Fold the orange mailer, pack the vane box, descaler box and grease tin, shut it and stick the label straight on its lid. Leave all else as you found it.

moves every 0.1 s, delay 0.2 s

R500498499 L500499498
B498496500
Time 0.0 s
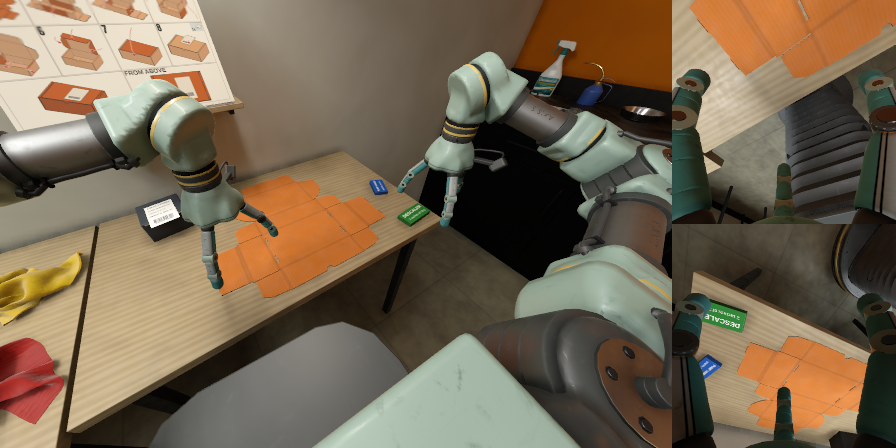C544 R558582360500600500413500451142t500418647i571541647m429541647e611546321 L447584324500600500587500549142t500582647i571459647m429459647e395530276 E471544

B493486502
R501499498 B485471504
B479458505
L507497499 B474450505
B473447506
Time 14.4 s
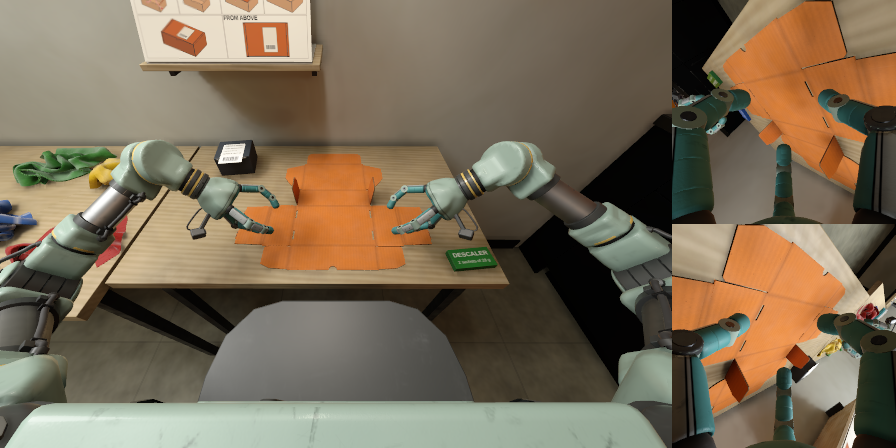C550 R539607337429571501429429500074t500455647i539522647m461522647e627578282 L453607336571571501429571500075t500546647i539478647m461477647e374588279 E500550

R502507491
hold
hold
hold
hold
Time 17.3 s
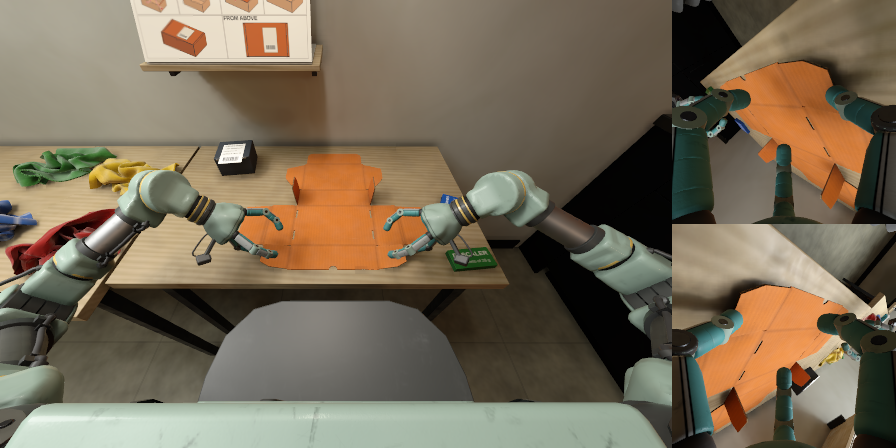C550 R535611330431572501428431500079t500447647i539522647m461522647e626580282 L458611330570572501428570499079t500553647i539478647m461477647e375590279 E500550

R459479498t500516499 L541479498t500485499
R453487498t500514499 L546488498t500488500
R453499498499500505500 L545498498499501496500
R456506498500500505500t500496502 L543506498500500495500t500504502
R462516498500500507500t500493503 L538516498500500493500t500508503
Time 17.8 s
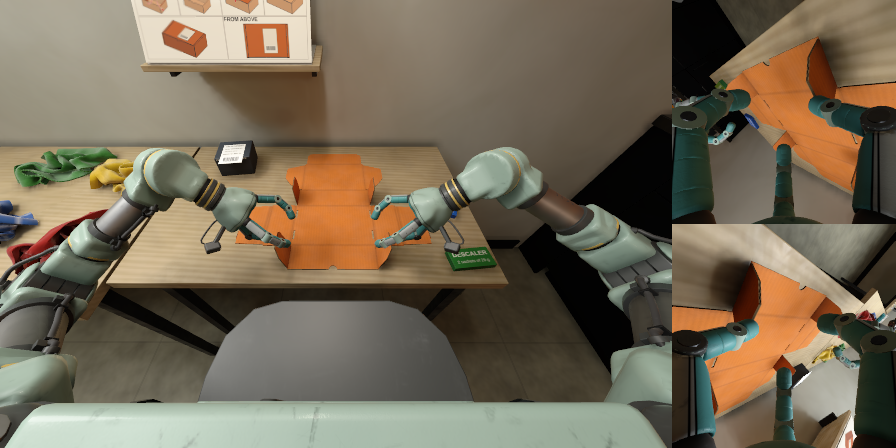C550 R523602330431572500428431499065t500467644i539522647m461522647e618580293 L470602330570572500428570500066t500532644i539478647m461477647e382591289 E500550

R468526498500500508500t500490503 L533526498500500492500t500511503
R474535498499500509500t500487503 L526534498500500491500t500514503
R480537499500500509500t500487502 L520537498500500491500t500515502
R487527499500500507500t500491501 L513527498t500509500
R494512499t500493500 L506513498
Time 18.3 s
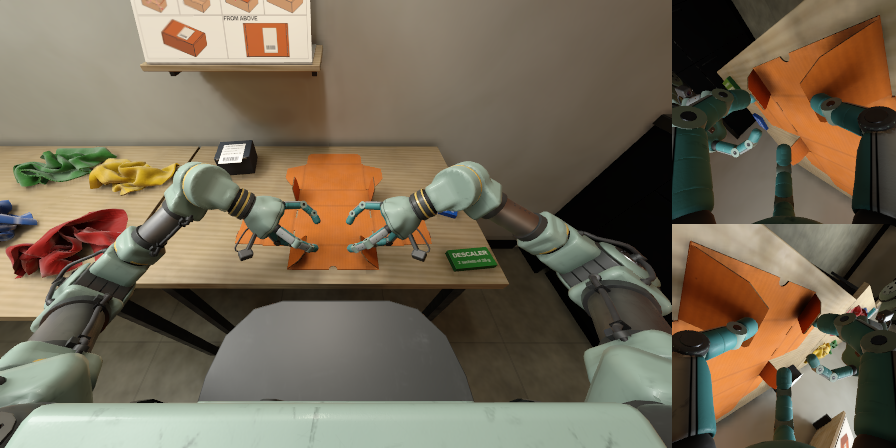C550 R510610330424566500434424500071t500459647i539522647m461522647e611591294 L483610330576565500435576500072t500542647i539478647m461477647e390601288 E500550

R501487499500500499500 L498487499500500502500
R507466500500500494500 L492466501500500506500
R518451510500500492500 L481451510500500508500
R530448520501500491500t500499500 L470448521500500508500t500501500
R541456529500500493500t500503500 L459456529500500507500t500497500
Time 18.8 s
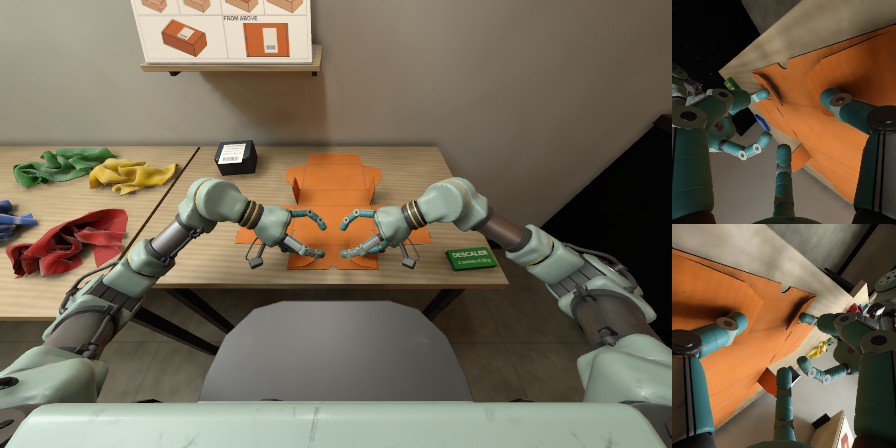C550 R509610330424565499436424500076t500451647i539522647m461522647e611588295 L484609330576565500435576500077t500549647i539478647m461477647e390599290 E500550

R550468533500500495500t500504500 L451468534500500505500t500496500
R557484534500500497500 L443484534
R562498534 L438498534
R565507533 L435507533
R566513532 L434513533
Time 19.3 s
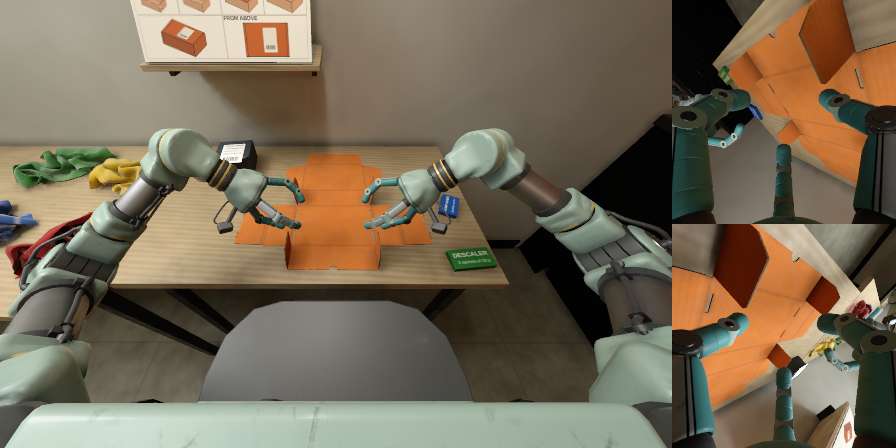C550 R526597342429570500430429500074t500454647i539522647m461522647e617576295 L467597341571570500430571500075t500546647i539478647m461477647e383584293 E500550

R565519530 L435519531
R563526527 L437526527
R559536522 L442536522
R553542516 L447542516
R538535509 L463535510
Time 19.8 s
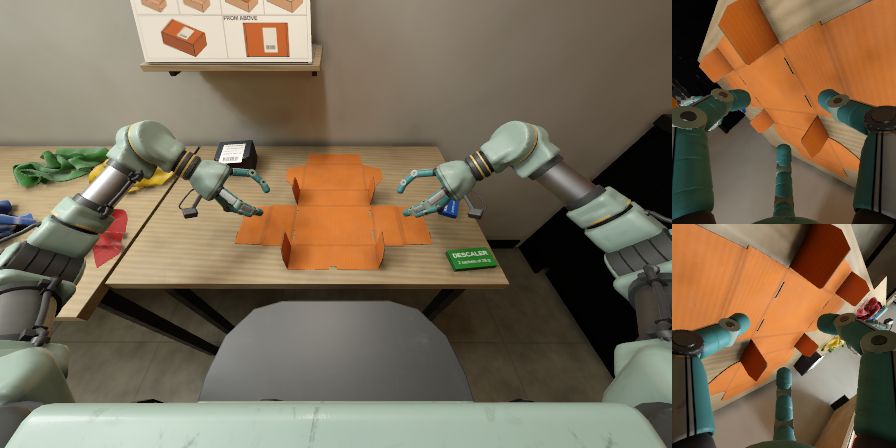C550 R550603354429570500430429500074t500454647i539522647m461522647e622574291 L443603354571570500430571500074t500545647i539478647m461477647e377580289 E500550

hold
L491508501
hold
hold
L500499499
